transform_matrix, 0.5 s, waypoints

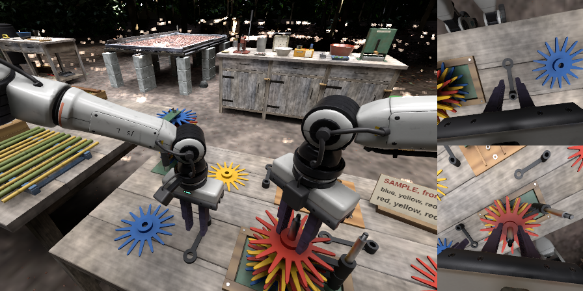R 431 -22 149, 0 0 -100, -59 -81 0, 40. L 434 198 63, 0 0 -100, 1 100 0, 30. Base. Camera 153 31 530, 78 29 -55, 35 -94 0
right matrix: 0.809 -0.587 0.000 0.431 -0.587 -0.809 0.002 -0.022 -0.001 -0.002 -1.000 0.149; gripper: 0.040
left matrix: -1.000 0.008 -0.002 0.434 0.008 1.000 0.002 0.198 0.002 0.002 -1.000 0.063; gripper: 0.030
base: 0.000 0.000 0.000

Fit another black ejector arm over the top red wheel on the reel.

right matrix: 0.809 -0.588 0.002 0.431 -0.588 -0.809 0.004 -0.022 0.000 -0.004 -1.000 0.133; gripper: 0.030
